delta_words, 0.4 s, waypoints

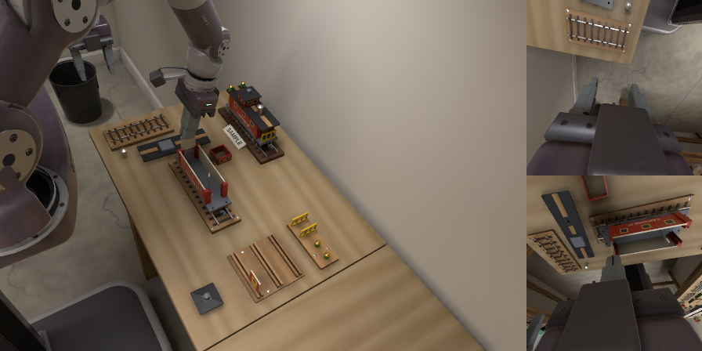R -109 622 669, -21 97 -13, 53 1 -85, 2. L -346 591 829, 0 100 -1, -84 0 -54, 57. Base. Camera 1563, 7 75 66, 100 -10 0

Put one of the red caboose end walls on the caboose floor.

R down 9 close 2 L right 0 tipaway 0 B500500500
